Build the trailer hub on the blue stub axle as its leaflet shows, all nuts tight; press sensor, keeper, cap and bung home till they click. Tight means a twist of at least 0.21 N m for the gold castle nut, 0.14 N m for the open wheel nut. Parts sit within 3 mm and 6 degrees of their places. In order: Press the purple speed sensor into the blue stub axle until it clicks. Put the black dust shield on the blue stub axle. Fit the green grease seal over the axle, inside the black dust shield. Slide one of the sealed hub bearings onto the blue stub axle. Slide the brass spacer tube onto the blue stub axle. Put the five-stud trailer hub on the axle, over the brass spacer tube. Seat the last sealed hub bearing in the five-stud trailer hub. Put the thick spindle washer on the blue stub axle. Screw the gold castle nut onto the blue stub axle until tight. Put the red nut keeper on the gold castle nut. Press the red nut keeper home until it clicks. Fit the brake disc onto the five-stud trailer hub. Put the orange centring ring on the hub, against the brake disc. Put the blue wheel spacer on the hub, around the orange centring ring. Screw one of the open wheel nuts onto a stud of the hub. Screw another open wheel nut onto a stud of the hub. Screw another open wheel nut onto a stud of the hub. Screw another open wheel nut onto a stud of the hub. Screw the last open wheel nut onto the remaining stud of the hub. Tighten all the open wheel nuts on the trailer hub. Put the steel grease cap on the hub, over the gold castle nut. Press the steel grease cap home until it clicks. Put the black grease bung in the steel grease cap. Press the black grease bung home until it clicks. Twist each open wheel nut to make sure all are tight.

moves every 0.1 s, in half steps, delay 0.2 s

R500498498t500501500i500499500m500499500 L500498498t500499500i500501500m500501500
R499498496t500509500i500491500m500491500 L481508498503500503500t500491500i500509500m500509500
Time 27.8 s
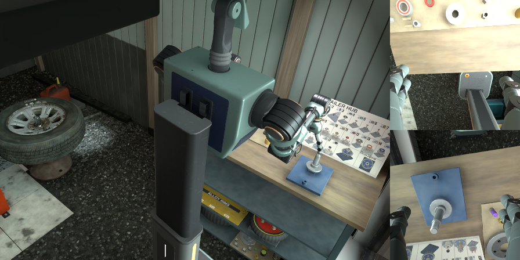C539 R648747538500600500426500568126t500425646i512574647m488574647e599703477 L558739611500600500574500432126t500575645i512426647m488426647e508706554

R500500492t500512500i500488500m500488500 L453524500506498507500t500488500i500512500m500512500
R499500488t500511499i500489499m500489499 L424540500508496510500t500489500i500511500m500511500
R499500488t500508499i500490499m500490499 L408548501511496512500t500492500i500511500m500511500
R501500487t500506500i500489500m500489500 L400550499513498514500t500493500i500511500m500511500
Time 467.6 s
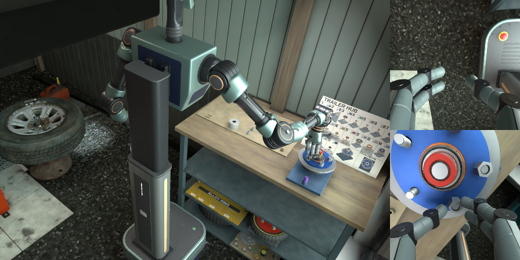C539 R659766541501600491515491402023t500479646i512517646m488521647e597703496 L431849615489599506574512433030t500524645i512477647m488477647e413726573

R495498497500386500500
R495498497500386500500
R495498497500384500500i500499500
R497496495500384500500
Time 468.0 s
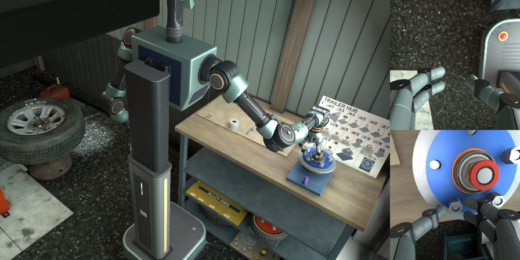C539 R658766540507600494583491445024t500479646i512520647m488520647e596701490 L432849615489599506574512433030t500524645i512477647m488477647e413726573

R497498495500384500500
R499498496502386500500
R502498498500388502500
R502496498500390500500
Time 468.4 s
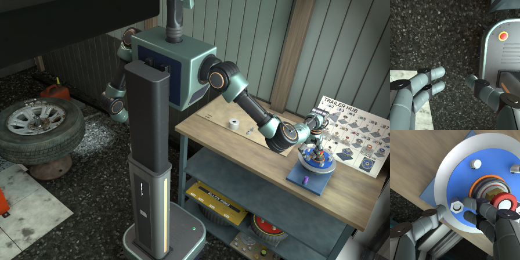C539 R658766540509600501596491525024t500479646i512519647m488520647e597696485 L432849615489599506574512433030t500524645i512477647m488477647e414726573

R500498498500400500500
R500498498500438500500
R498498500500478500500
hold
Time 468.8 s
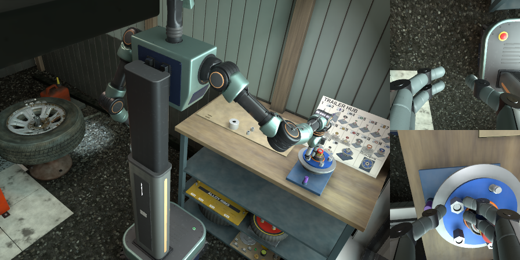C539 R659766539505600507555491583023t500479646i512519647m488519647e597693483 L432849615489599506574512433030t500524645i512477647m488477647e414726573

hold
R496506501500504500500t500505500i500495500m500495500
R497514503500506500500
Rt500505500i500495500m500495500
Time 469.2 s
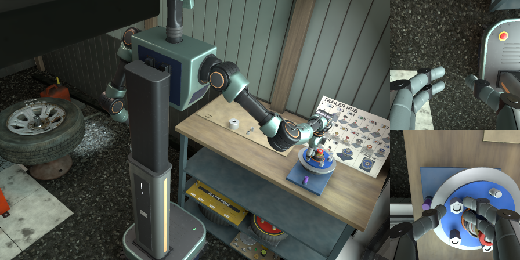C539 R659766539505600507552491585023t500479646i512519647m488519647e598693483 L432849615489599506574512433030t500524645i512477647m488477647e414726573

R498502500500502500500t500505500i500494500m500501500
R496498499500508500500t500505500i500494500m500501500
R496498499500520500500t500502499i500498499m500497499
R496498501500552500500t500504498i500496498m500493498
